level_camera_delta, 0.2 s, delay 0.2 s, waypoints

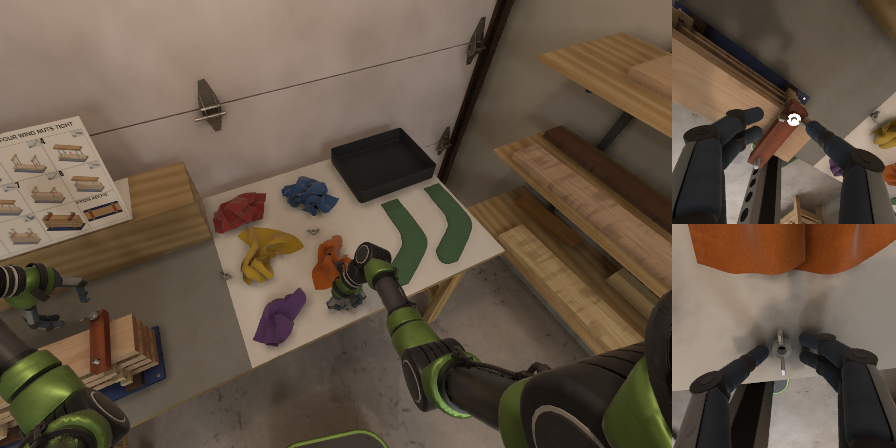R 32 960 424, 0 100 0, 92 0 39, 33, tips 0 -26 145, 12 25 147, -12 24 147. L -609 715 304, 0 100 0, 57 0 82, 47, tips 0 33 146, 12 -30 147, -12 -31 146. Base. Camera 977, 0 79 61, 100 0 0

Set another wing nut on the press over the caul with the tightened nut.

R500501500500500500491t500504500i500496500m500496500 L499501500500500500499t500500500i500500500m500500500 B500500500
